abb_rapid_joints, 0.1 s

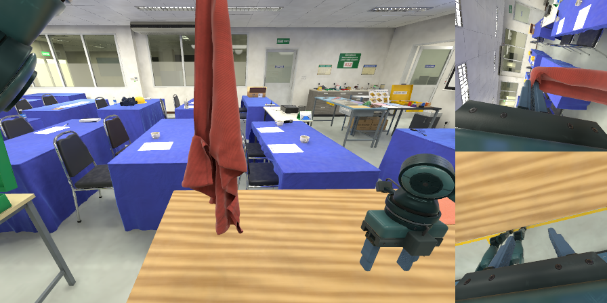R joints 94 74 -89 119 94 -95 45, 374 -327 1088, -2 -2 -100, 0 -100 2, 68. L joints 128 3 -61 51 43 -81 -49, 599 47 1641, 98 0 -18, -18 0 -98, 4. Torso joints 493. Base. Head 0 24. Camera 122 0 1455, 91 0 -41, 0 -100 0
T_ROB_R: MoveAbsJ [93.9,74.2,-88.8,119.2,93.7,-95.4,45.4], vmax, fine, tool0;
T_ROB_R: g_MoveTo 68.2;
T_ROB_L: MoveAbsJ [127.6,3.2,-61.3,51.2,42.7,-80.8,-49.0], vmax, fine, tool0;
T_ROB_L: g_MoveTo 3.7;
Set_torso [492.7];
Set_base [0.0,0.0,0.0];
Set_head [0.0,24.1];

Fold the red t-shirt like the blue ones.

T_ROB_L: MoveAbsJ [127.6,3.2,-61.3,51.4,42.6,-80.7,-48.9], vmax, fine, tool0;
T_ROB_L: g_MoveTo 0.0;
Set_base [0.0,-0.1,0.0];
